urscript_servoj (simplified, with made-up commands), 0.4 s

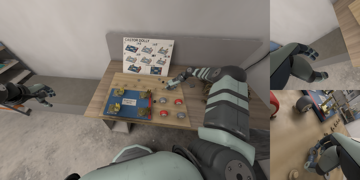R joints 112 42 -5 62 -43 -56 -85, 506 -393 16, 1 0 -100, 18 98 1, 11, tips 15 23 90, 15 55 91, 5 37 57, -8 34 51. L joints 168 60 44 130 76 -7 -18, 417 301 251, 0 0 -100, -98 -18 0, 45, tips 12 -10 105, 19 -68 105, 5 -68 106, -8 -34 55. Torso joints 618. Base. Camera 127 -17 594, 60 -14 -79, -22 -97 0
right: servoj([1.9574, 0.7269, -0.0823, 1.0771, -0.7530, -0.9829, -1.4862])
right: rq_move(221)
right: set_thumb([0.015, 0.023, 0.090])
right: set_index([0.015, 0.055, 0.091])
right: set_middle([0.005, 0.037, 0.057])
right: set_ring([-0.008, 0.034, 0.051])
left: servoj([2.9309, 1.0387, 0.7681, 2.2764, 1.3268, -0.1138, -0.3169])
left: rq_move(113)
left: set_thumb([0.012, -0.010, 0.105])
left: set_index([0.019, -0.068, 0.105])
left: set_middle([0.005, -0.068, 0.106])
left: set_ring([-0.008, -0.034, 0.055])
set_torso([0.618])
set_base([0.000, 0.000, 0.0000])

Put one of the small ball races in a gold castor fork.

right: servoj([2.1093, 0.6441, -0.2100, 1.2563, -0.7876, -0.9455, -1.5136])
right: rq_move(255)
right: set_thumb([0.014, 0.026, 0.089])
right: set_index([0.016, 0.049, 0.089])
right: set_middle([0.005, 0.037, 0.055])
right: set_ring([-0.008, 0.034, 0.050])
left: servoj([2.9315, 1.0404, 0.7674, 2.2764, 1.3272, -0.1134, -0.3183])
left: set_thumb([0.012, -0.010, 0.104])
left: set_index([0.020, -0.068, 0.105])
set_base([0.000, 0.000, -0.0006])
